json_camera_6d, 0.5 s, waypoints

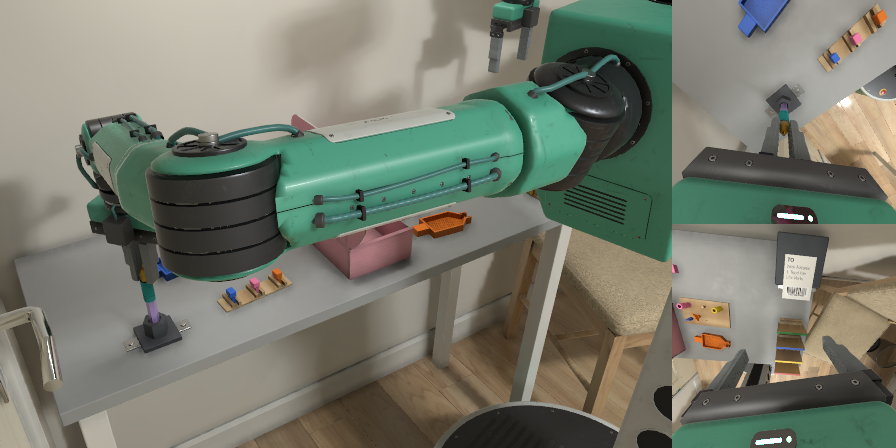R 369 -350 1313, 0 85 53, 68 -39 62, 110. L -282 71 906, 1 84 54, 96 15 -25, 14. Base. Camera 667, 0 -85 -53
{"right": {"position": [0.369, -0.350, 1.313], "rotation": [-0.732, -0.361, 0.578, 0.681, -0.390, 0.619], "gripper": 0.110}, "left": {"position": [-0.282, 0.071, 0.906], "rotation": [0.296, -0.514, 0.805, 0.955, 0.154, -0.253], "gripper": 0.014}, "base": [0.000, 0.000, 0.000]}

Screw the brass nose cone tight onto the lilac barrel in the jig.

{"right": {"position": [0.369, -0.350, 1.313], "rotation": [-0.732, -0.362, 0.577, 0.682, -0.389, 0.620], "gripper": 0.110}, "left": {"position": [-0.282, 0.071, 0.906], "rotation": [0.997, -0.048, 0.057, 0.074, 0.526, -0.847], "gripper": 0.000}, "base": [0.000, 0.000, 0.000]}
